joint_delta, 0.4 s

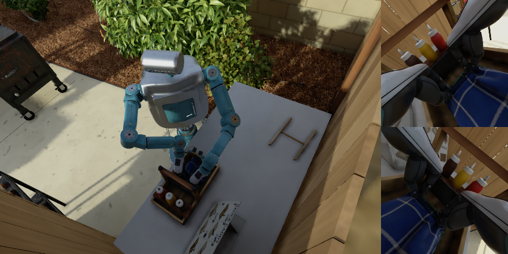R joints 95 15 -113 103 47 -86 134, 507 -67 47, 7 10 -99, 83 -56 1, 0, tips 15 42 124, 25 51 126, 8 54 124. L joints 65 12 -57 66 67 -63 -17, 576 -2 48, -10 -7 -99, -52 85 -1, 0, tips 16 -40 124, 21 -51 126, 5 -50 123. Torso joints 280. Base. Camera 1108 55 1330, -59 -1 -81, 18 97 -15

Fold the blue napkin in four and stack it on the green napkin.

R495505496491493511494517t500487500i499513500m498511501 L503486500471502507485516t499511500i500489499m499485502
